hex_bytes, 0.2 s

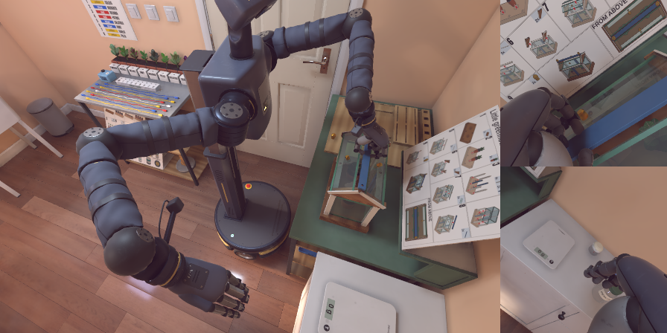R -113 554 111, 0 100 0, 96 0 -26, 96, tips 15 -12 123, 21 106 124, 4 106 125, -13 107 122, -28 104 102. L 352 656 533, -11 99 4, -92 -12 37, 9, tips 17 -30 106, 18 -63 108, 6 -45 62, -10 -43 56, -22 -42 51. Base. Camera 913, -6 79 61, 100 8 0

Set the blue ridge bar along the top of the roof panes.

8008008008008008000008008008008008008008008008008008008008008008008037F88098FB801800FFF800800800800800800800800800800800800800800800800800800
